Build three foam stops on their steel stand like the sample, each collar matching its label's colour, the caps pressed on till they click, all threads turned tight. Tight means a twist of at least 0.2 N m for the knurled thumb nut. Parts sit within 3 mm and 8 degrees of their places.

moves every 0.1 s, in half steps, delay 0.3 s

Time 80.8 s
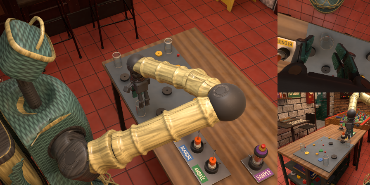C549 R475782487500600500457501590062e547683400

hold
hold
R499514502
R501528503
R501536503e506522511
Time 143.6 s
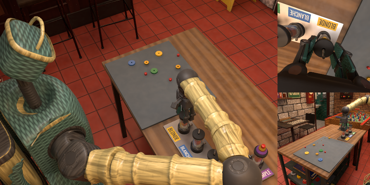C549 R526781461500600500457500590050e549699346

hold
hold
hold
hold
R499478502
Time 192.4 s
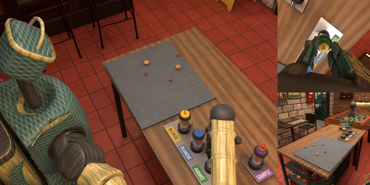C549 R550774409500600500450499413035e524725293

R497498501500400500500
R499498502500400500500
R499500502500402500500
R499500502500400500500
R500500500500402500500
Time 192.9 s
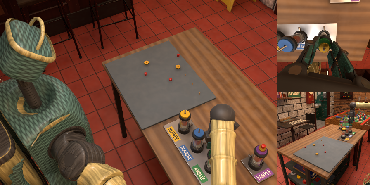C549 R550773409500600500532500405035e524725293

R498498499500414500500
R497498501500452500500
R499498502500486500500
hold
R499500502501500498481
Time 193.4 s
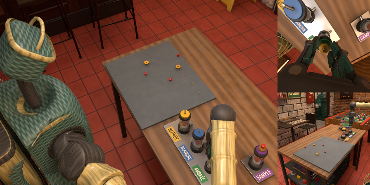C549 R550774409499600500592501462035e524725292

hold
hold
R497498501
R497498501500512500500
R497498501500550500500
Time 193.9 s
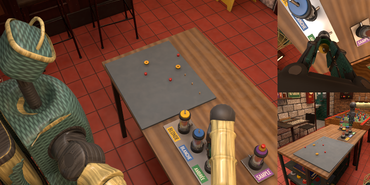C549 R550774409500600500593500464025e524725292

R497498501499586502500
R497498501499598502500
R497498501500602500500
R497498501500602500500
R497498501500602500500e503508499
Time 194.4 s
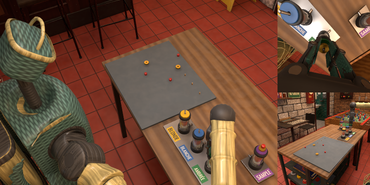C549 R550774409500600500569500428025e524725293

R497498503500602500500
R497498503502606501500
R497498503502604501500
R497498503500602500500
R497498503500602500500
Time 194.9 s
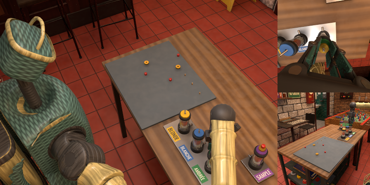C549 R551774409500600500481500402025e524725293

R497498503502600501500
R497498503502600501500
R497498503502602501500
R497498503500600500500
R497498503500600500500
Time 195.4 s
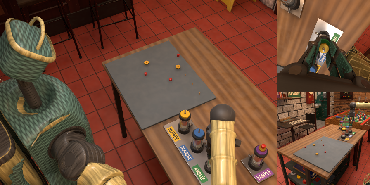C549 R550774409500600500409500459025e524725292

R498498504502600501500
R498498504502600501500
R498498504500602500500
R498498504500602500500
R498498504502602501500
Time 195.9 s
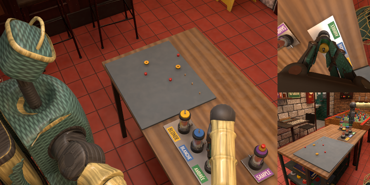C549 R550774409500600500413500550025e524725292

R498498504503602499500
R498498504500602500500
R499498502500600500500
R499498502500602500500e502506501
R499498502500600500500
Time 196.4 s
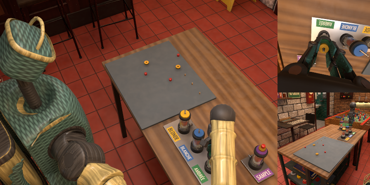C549 R550774409500600500500500600025e524724293

R499498502500600500500
R499498502501600498500
R499498502501602498500
R499498502502600501500
R497498501502582501500
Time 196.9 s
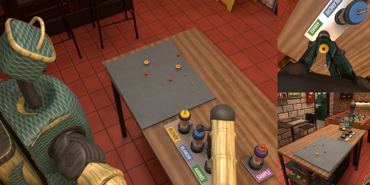C549 R550774409500600500576501565025e524725293

R497498501500542500500
hold
R497498501500502500500
hold
hold
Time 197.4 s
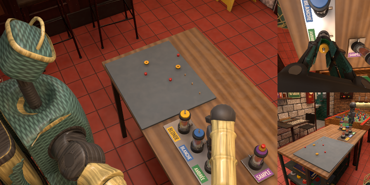C549 R550774409500600500600500505025e524725293

R497498501500490500511
R497498501500478500500
R497498501500448500500
R499500502500418500500
R500500500500402500500
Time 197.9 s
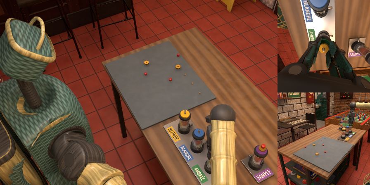C549 R550774409500600500600500510031e524725292

R500498500500402500500
R497498501501402498500
R497500501499400497500
R500500500498400499500
R499500502500402500500
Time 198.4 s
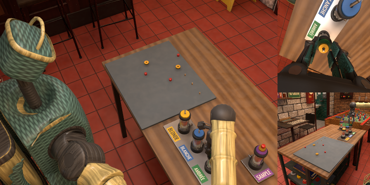C549 R550774409500600501555500584036e524725292

R499500502500402500500
R498498499498400499500
R499498502498400499500e503504499
R499498502500400500500
R500500500500402500500
